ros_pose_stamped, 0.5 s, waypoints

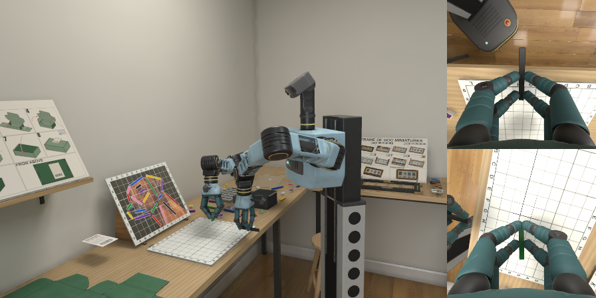R 484 5 99, 4 25 -97, 92 -40 -7, 0, tips 19 -5 130, 19 8 131, -19 11 131, -19 -11 131. L 363 86 69, 0 0 -100, 61 79 0, 5, tips 19 11 131, 19 -10 131, -19 -10 131, -19 10 131. Base. Camera 657 1351 585, -17 -97 -15, -98 18 -4
right_pose: {position: {x: 0.4838, y: 0.0045, z: 0.0993}, orientation: {x: -0.831, y: -0.541, z: -0.085, w: 0.095}}
right_gripper: {position: 0.0000}
right_thumb: {thumb_x: 0.0186, thumb_y: -0.0053, thumb_z: 0.1305}
right_index: {index_x: 0.0186, index_y: 0.0077, index_z: 0.1305}
right_middle: {middle_x: -0.0186, middle_y: 0.0106, middle_z: 0.1315}
right_ring: {ring_x: -0.0186, ring_y: -0.0109, ring_z: 0.1313}
left_pose: {position: {x: 0.3629, y: 0.0859, z: 0.0693}, orientation: {x: 0.324, y: 0.946, z: 0.001, w: 0.001}}
left_gripper: {position: 0.0047}
left_thumb: {thumb_x: 0.0186, thumb_y: 0.0107, thumb_z: 0.1308}
left_index: {index_x: 0.0186, index_y: -0.0101, index_z: 0.1311}
left_middle: {middle_x: -0.0186, middle_y: -0.0105, middle_z: 0.1311}
left_ring: {ring_x: -0.0186, ring_y: 0.0103, ring_z: 0.1309}
base: {forward: 0.0000, left: 0.0000, turn_left: 0.000}

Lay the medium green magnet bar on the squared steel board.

right_pose: {position: {x: 0.4999, y: 0.0592, z: 0.0469}, orientation: {x: -0.768, y: -0.622, z: -0.116, w: 0.097}}
right_thumb: {thumb_x: 0.0186, thumb_y: -0.0029, thumb_z: 0.1295}
right_index: {index_x: 0.0186, index_y: 0.0044, index_z: 0.1293}
right_middle: {middle_x: -0.0186, middle_y: 0.0052, middle_z: 0.1296}
right_ring: {ring_x: -0.0186, ring_y: -0.0054, ring_z: 0.1295}
left_pose: {position: {x: 0.3628, y: 0.0861, z: 0.0693}, orientation: {x: 0.324, y: 0.946, z: 0.001, w: 0.000}}
left_gripper: {position: 0.0000}
left_thumb: {thumb_x: 0.0186, thumb_y: 0.0063, thumb_z: 0.1289}
left_index: {index_x: 0.0186, index_y: -0.0014, index_z: 0.1272}
left_middle: {middle_x: -0.0186, middle_y: -0.0016, middle_z: 0.1272}
left_ring: {ring_x: -0.0186, ring_y: 0.0017, ring_z: 0.1272}
base: {forward: 0.0000, left: -0.0002, turn_left: 0.000}
